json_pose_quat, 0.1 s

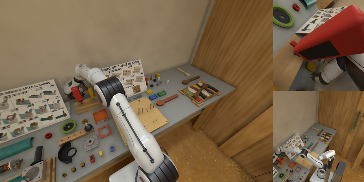R 816 240 45, 32 -11 -94, 12 99 -8, 34, tips 21 28 176, 22 105 178, 9 61 106, -14 57 94, -30 55 85. Base. Camera 17 117 671, 66 -36 -66, -48 -88 0
{"arm": {"position": [0.816, 0.240, 0.045], "rotation": [0.164, 0.052, 0.984, -0.047], "gripper": 0.034, "thumb": [0.021, 0.028, 0.176], "index": [0.022, 0.105, 0.178], "middle": [0.009, 0.061, 0.106], "ring": [-0.014, 0.057, 0.094], "little": [-0.030, 0.055, 0.085]}, "base": [0.000, 0.000, 0.000]}

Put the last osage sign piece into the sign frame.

{"arm": {"position": [0.816, 0.240, 0.039], "index": [0.021, 0.106, 0.178], "ring": [-0.014, 0.058, 0.093], "little": [-0.030, 0.056, 0.084]}}
